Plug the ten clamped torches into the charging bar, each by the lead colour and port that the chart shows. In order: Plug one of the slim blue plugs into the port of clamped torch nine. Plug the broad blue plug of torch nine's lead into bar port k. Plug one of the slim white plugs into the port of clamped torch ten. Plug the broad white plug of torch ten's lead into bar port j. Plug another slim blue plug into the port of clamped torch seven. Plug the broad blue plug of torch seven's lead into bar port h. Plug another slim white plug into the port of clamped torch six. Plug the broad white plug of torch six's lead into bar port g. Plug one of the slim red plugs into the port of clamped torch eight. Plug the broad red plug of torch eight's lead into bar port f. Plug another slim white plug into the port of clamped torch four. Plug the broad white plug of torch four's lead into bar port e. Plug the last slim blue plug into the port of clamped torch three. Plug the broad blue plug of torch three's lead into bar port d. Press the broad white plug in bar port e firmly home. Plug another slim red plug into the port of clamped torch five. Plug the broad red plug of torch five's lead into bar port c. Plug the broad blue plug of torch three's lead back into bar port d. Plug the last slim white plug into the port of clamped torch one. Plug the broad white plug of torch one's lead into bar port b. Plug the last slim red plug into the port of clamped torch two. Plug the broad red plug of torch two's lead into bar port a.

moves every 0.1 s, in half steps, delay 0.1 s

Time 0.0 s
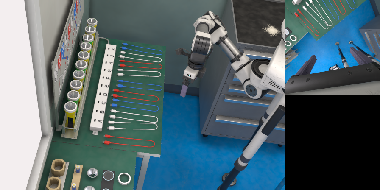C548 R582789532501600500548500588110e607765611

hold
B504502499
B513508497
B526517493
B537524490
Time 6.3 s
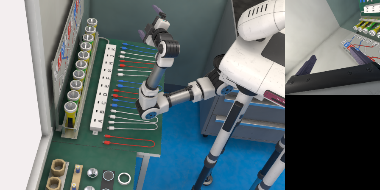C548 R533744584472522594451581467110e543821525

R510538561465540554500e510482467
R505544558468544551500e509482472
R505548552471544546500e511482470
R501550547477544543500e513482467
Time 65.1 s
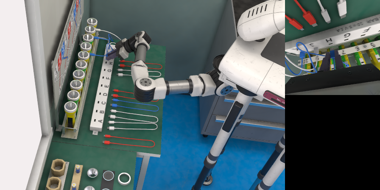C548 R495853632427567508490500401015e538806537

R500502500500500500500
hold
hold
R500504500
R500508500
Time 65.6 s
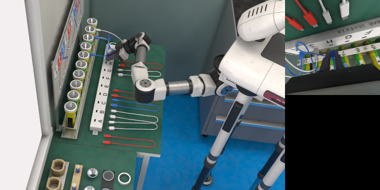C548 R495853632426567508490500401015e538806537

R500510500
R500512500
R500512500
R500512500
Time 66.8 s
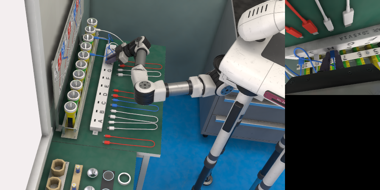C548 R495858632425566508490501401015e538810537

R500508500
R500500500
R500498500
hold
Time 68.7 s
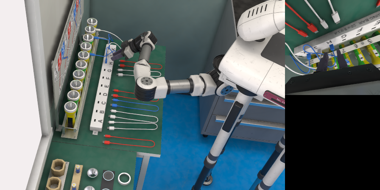C548 R504846630428569508471479407028e538794536

R521482496423570498500
R521496496424572496500
R521500496427574496500
R522502495427574496500e508464506
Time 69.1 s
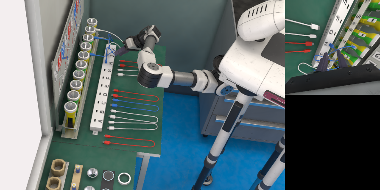C548 R509843629432573505432439459028e541777539

R522502495428574494500e502484504
R521502496429576493500e500496503
R521500496429578493500e499504502
R522502495431578494500e500500503
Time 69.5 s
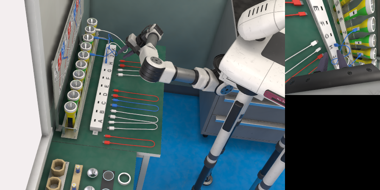C548 R513843628436576503427437526028e541775539

R519512495432578492500e498504503
R517526495433578491500e495510506
R512552497441572491500e493510515
R507574498451562494500
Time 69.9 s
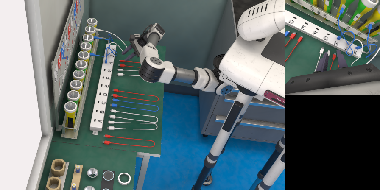C548 R517846627440580499460471587028e541776540

R504570498465544496500
R501552498478528495500
R500528500490514497500
hold
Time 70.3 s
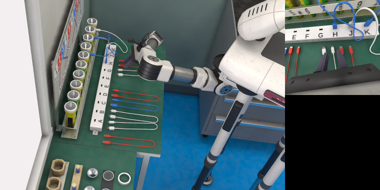C548 R518861627443582497495500600028e539779545

R500500500
hold
hold
R490510500500498500496
R482522501
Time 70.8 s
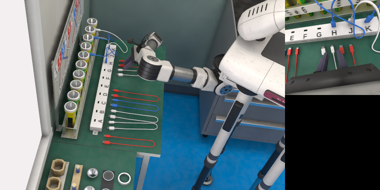C548 R518861627443582497495500600028e539780545

R480524500
R486522499499500502500
R488520499
R490518500
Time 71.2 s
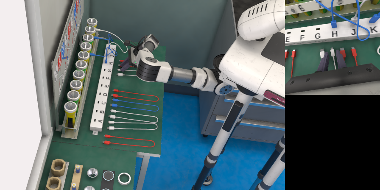C548 R514866627442582497495500600024e538783546

R494510501
hold
R500502500500500500476
hold
hold
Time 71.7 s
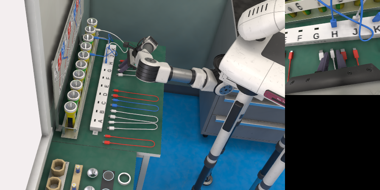C548 R513868627442582497495500600024e538783546

hold
hold
hold
R501500498
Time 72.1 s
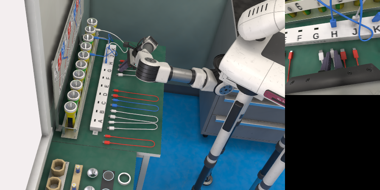C548 R514868627442582497495500600011e538783546

R510494497
R522484497
R534476499
R540476498
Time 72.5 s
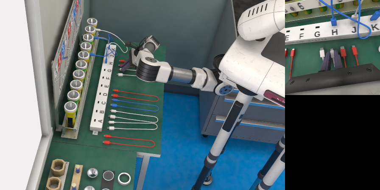C548 R518865626442581497495500600011e539781546

R535480497
R527486498
R514492498
hold
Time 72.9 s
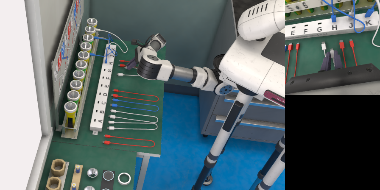C548 R524862626442582497495500600011e539779546

R500500500
hold
R500498500501496498500
R496480505502480497500
R491458508502462494500
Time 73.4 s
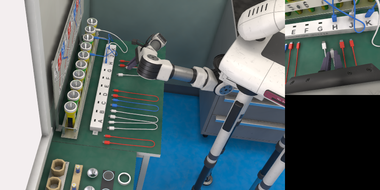C548 R523860626444582494488499599011e539778547

R487434510501438496500e499490550
R482418514500422497500
R464418513499422502500
R444426509496432505500
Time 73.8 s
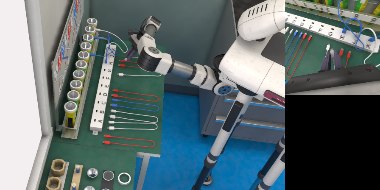C548 R518844629456583467440500580011e540775560

R423448503496454505500
R408470497498472503500
R403484487500482503500
R405488476500488503500
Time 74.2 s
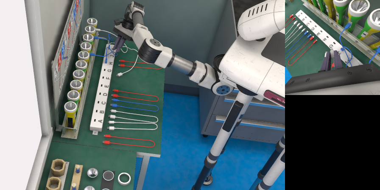C548 R502836629465582455421500562011e540775566

R421496448499492502500
R443504424500500500500
R459510417504520498500
R471512426507542495500
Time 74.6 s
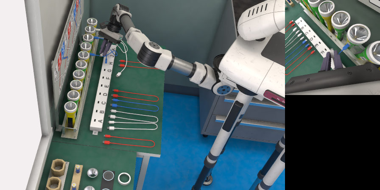C548 R486836614465583456422500562011e540775557

R482514452506566492500
R487514477505584494500e519502388
R490512487503592502500
R489510489501590508500
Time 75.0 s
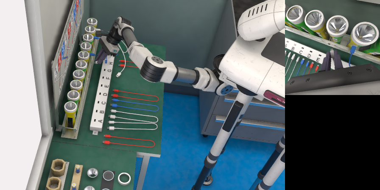C548 R483839607449585485469499595011e544774532

R483508492498570509500
R477506497498548509500
R483504499499526504500
R494502498
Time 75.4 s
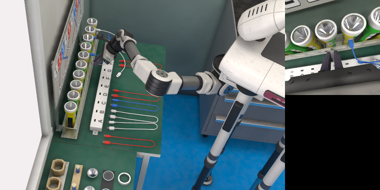C548 R479840606443582506509499600011e548776520

hold
hold
hold
hold
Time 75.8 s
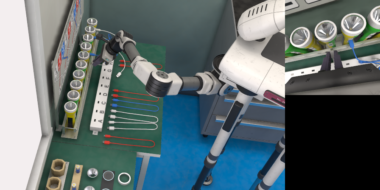C548 R479840606443582506509499600011e548776520

hold
hold
hold
hold
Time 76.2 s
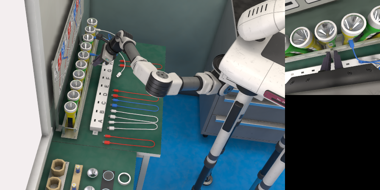C548 R479840606443582506509499600011e548776520

hold
hold
hold
hold
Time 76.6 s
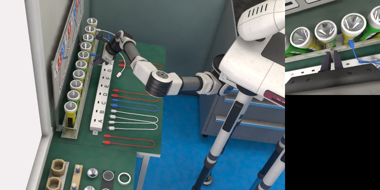C548 R479840606443582506509499600011e548776520

hold
hold
R494500501
R492500501
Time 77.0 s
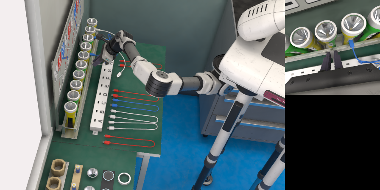C548 R479840606443582506509499600011e548776521

R492500501
R489500501
R489500501
R489500501
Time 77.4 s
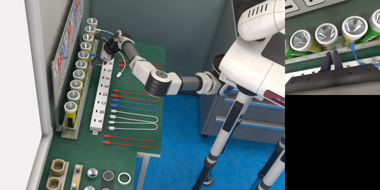C548 R477840606443582506509499600011e547777521

R490500500
R490500500
R487502500499498502500
R484502498
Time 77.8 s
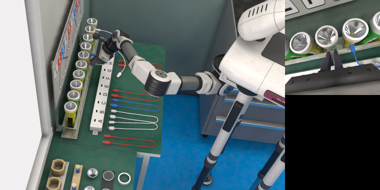C548 R475840607443582505508500600011e547777523

R483502499500500503500
R483502499
hold
hold
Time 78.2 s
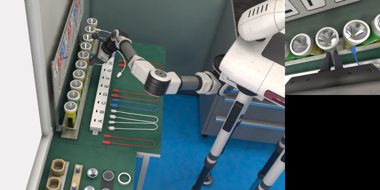C548 R474840607443582505508500600011e546777523

R497500500
R504500501
hold
R504500501
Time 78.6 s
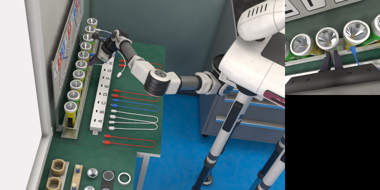C548 R474840607442581505508500600011e546777523

hold
hold
R504500501500500500513
hold
hold
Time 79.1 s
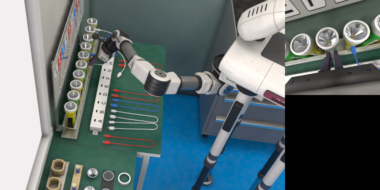C548 R474840607442581505508500600011e546777523

hold
hold
hold
R506490499
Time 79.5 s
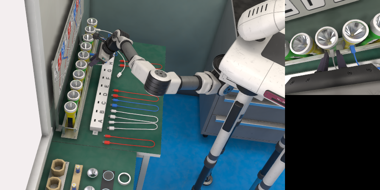C548 R475840607442581505508500600024e547777523

R517472498
R538466504500490497508e503490500
R560476514501470493500e488506521
R576498529500450490500e477504555
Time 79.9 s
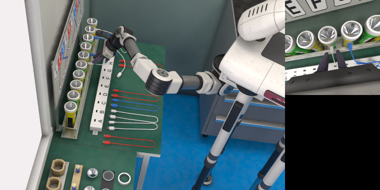C548 R483834608444583499498499600024e547776523

R583518537497436490500e469496590
R588528544494428495500e468498612
R589532545492426501500e475496623
R586536542491426508500e482502626
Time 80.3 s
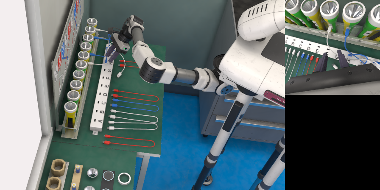C548 R501839616455584470449503586032e541775545

R580542540489430514500e487516623
R562558531489442514500e494522607
R536576516490458513500e502514588
R515576504493472509500e500524558
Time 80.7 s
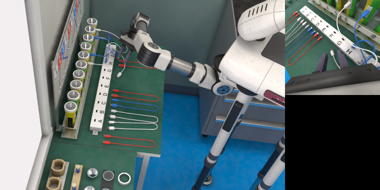C548 R514852623465576446417502556032e539778568

R504560501496484505500e497530533
R503538500499492502500
R501514498
R500502500
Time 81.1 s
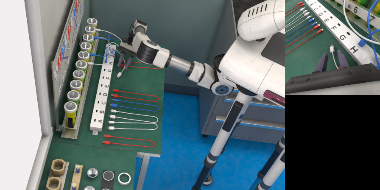C548 R515861622468574441413501549032e539783573

hold
hold
R497508490509500517493
R493516479518500532500
R491520475516500528500
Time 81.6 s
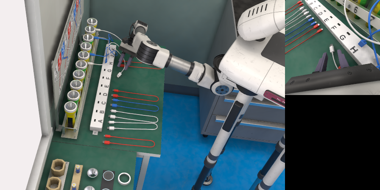C548 R515862621461574445413491549032e539781569

R490520480511500519500
R490518487505500509500
R492516491500500503475
R495510493
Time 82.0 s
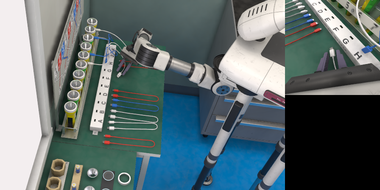C548 R513866617452572450415477547019e538782566

R500504497500500500500
hold
R500500500
R502486501
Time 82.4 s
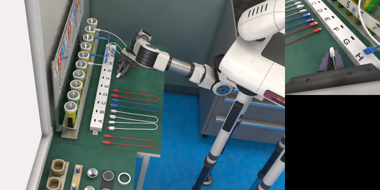C548 R513867617452572450415477548016e538782566

R502468504
R503462502
R503468502
R503482502
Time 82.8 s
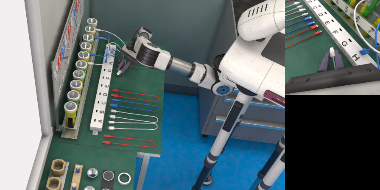C548 R513861617452572450415477547016e539778565

hold
hold
hold
R494478501514492508500
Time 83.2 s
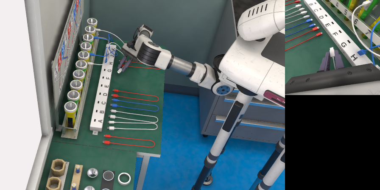C548 R513859617452572450415477547016e539777565

R490458500529482518500
R484450500549470528500
R477454500563458537500e506484428
R470472499571452536500
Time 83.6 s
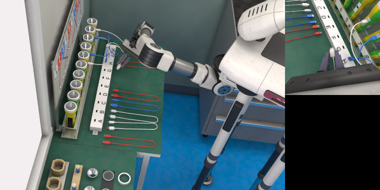C548 R511851618448576462415453522016e540773558

R466488498576450532500
R466496498580448528500
R467496497583448524500
R467496497584450520500
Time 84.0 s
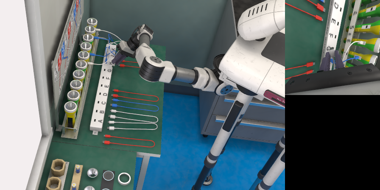C548 R503847618439579490435443450016e541778536

R466498498584450516500
R467506500584452510500e511592425
R467516500578456505500e514600434
R474526500557468502500
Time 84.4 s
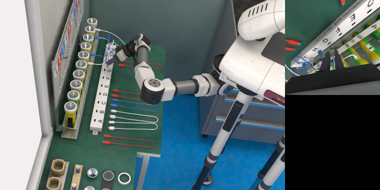C548 R495848617433573514465486407015e544796519

R484532500533482500500
R493524502514492501500
hold
hold
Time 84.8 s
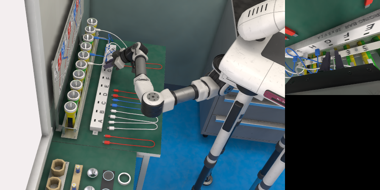C548 R493853618431570519473501404015e545804516

hold
hold
R500504500500484503500
R500508500501470506500
R502506501499478504500
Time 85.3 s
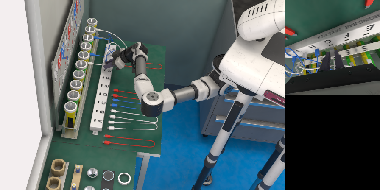C548 R493853618429569514481501402015e543806521

hold
hold
hold
hold
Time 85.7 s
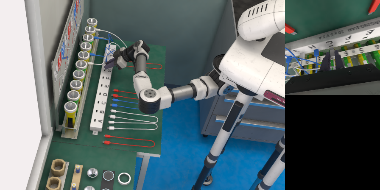C548 R493854618428568509487500401015e542806522

R498506499
R498510499
R500512500
R500512500
R500516500
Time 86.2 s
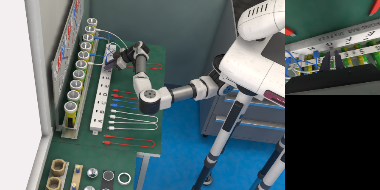C548 R493855618427568509487500401015e542807522

R500522500
R500528500
R500534500
R498536499
